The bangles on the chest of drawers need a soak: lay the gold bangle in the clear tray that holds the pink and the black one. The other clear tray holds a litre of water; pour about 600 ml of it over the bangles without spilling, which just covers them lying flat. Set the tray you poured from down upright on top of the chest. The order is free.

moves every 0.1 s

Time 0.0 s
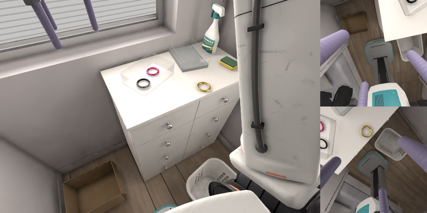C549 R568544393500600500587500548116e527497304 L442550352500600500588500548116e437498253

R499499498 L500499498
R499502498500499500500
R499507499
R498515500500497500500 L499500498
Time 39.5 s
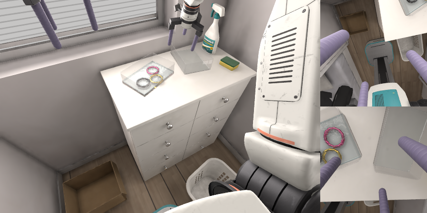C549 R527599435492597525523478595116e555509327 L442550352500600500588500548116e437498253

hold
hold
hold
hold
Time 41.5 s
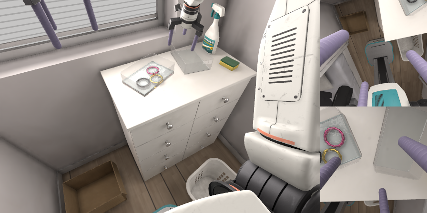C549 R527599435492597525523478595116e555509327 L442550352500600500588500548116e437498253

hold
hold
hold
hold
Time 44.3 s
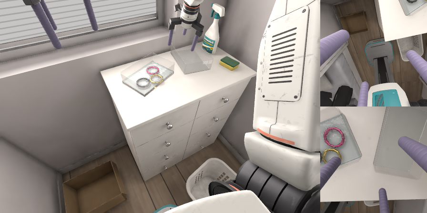C549 R527599435492597525523478595116e555509327 L442550352500600500588500548116e437498253

hold
hold
hold
hold
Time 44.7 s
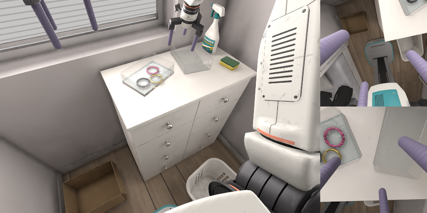C549 R527599435492597525523478595116e555509327 L442550352500600500588500548116e437498253

hold
hold
hold
hold
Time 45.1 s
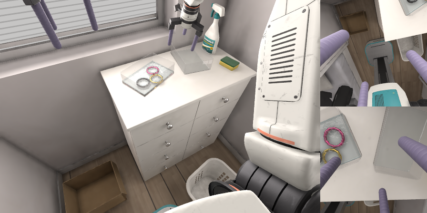C549 R527599435492597525523478595116e555509327 L442550352500600500588500548116e437498253

hold
hold
hold
hold
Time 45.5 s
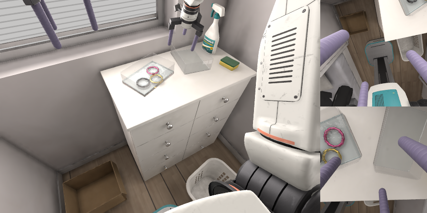C549 R527599435492597525523478595116e555509327 L442550352500600500588500548116e437498253

hold
hold
hold
hold
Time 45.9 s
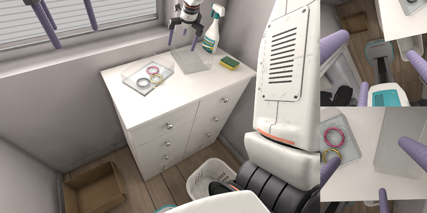C549 R527599435492597525523478595116e555509327 L442550352500600500588500548116e437498253

hold
hold
hold
hold
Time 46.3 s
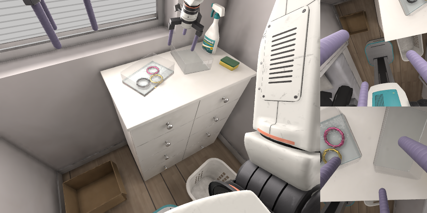C549 R527599435492597525523478595116e555509327 L442550352500600500588500548116e437498253

hold
hold
hold
hold
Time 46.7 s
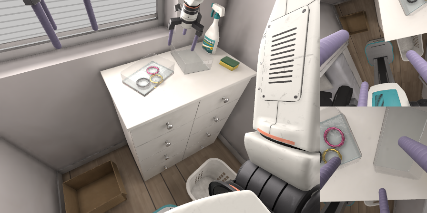C549 R527599435492597525523478595116e555509327 L442550352500600500588500548116e437498253

hold
hold
hold
hold
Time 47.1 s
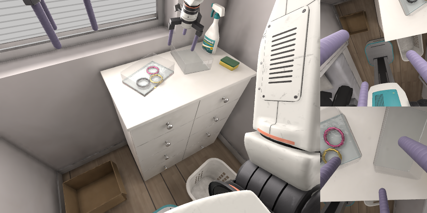C549 R527599435492597525523478595116e555509327 L442550352500600500588500548116e437498253

hold
hold
hold
hold
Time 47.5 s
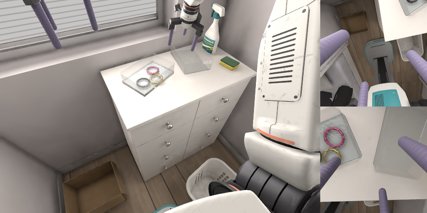C549 R527599435492597525523478595116e555509327 L442550352500600500588500548116e437498253

hold
hold
hold
hold
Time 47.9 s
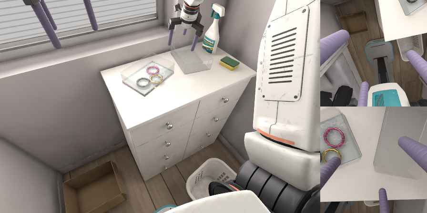C549 R527599435492597525523478595116e555509327 L442550352500600500588500548116e437498253

hold
hold
hold
hold
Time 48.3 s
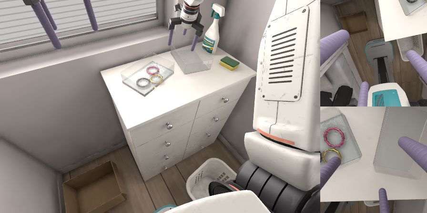C549 R527599435492597525523478595116e555509327 L442550352500600500588500548116e437498253

hold
hold
hold
hold
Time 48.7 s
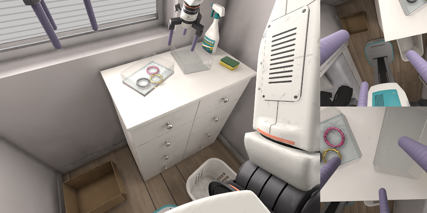C549 R527599435492597525523478595116e555509327 L442550352500600500588500548116e437498253

hold
hold
hold
hold
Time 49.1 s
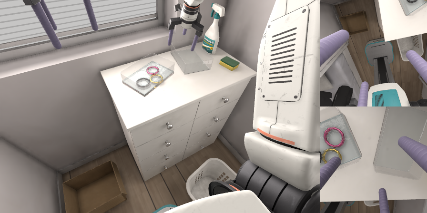C549 R527599435492597525523478595116e555509327 L442550352500600500588500548116e437498253

hold
hold
hold
hold
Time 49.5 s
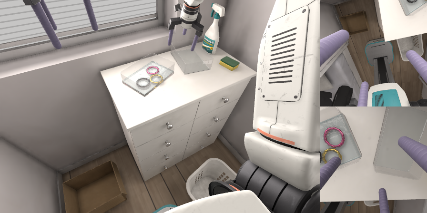C549 R527599435492597525523478595116e555509327 L442550352500600500588500548116e437498253

hold
hold
hold
hold
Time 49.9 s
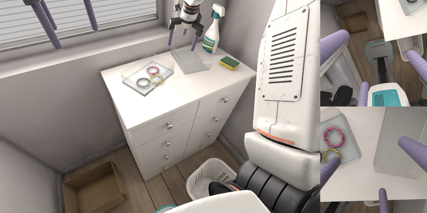C549 R527599435492597525523478595116e555509327 L442550352500600500588500548116e437498253

hold
hold
hold
hold
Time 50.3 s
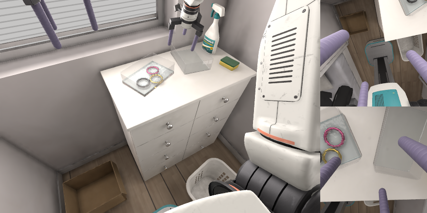C549 R527599435492597525523478595116e555509327 L442550352500600500588500548116e437498253

hold
hold
hold
hold
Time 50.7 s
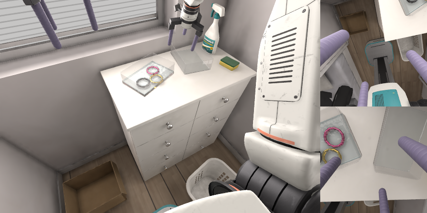C549 R527599435492597525523478595116e555509327 L442550352500600500588500548116e437498253

hold
hold
hold
hold
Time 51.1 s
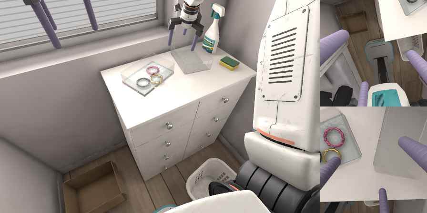C549 R527599435492597525523478595116e555509327 L442550352500600500588500548116e437498253

hold
hold
hold
hold
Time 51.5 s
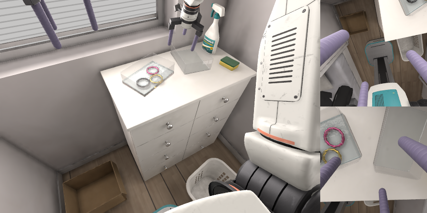C549 R527599435492597525523478595116e555509327 L442550352500600500588500548116e437498253

hold
hold
hold
hold
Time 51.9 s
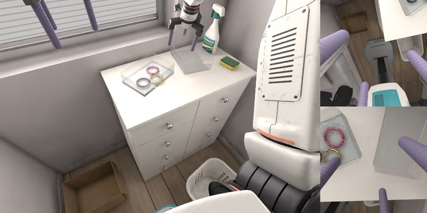C549 R527599435492597525523478595116e555509327 L442550352500600500588500548116e437498253

hold
hold
hold
hold
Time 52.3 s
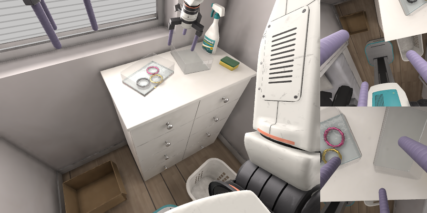C549 R527599435492597525523478595116e555509327 L442550352500600500588500548116e437498253

hold
hold
hold
hold
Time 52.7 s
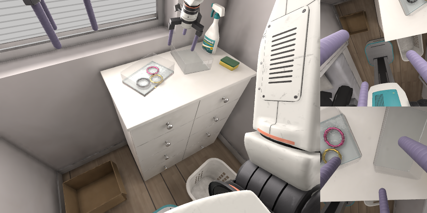C549 R527599435492597525523478595116e555509327 L442550352500600500588500548116e437498253

hold
hold
hold
hold
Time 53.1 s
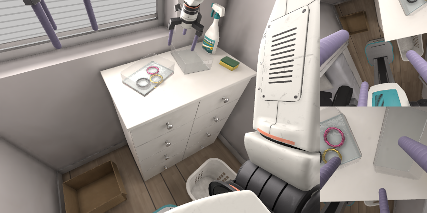C549 R527599435492597525523478595116e555509327 L442550352500600500588500548116e437498253

hold
hold
hold
hold
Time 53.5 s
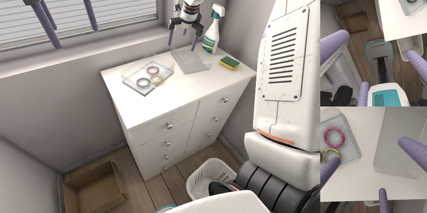C549 R527599435492597525523478595116e555509327 L442550352500600500588500548116e437498253

hold
hold
hold
hold
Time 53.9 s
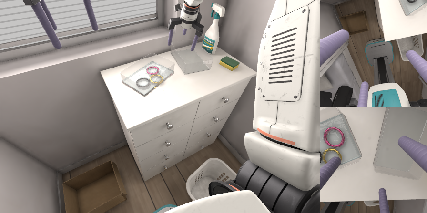C549 R527599435492597525523478595116e555509327 L442550352500600500588500548116e437498253

hold
hold
hold
hold
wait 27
done
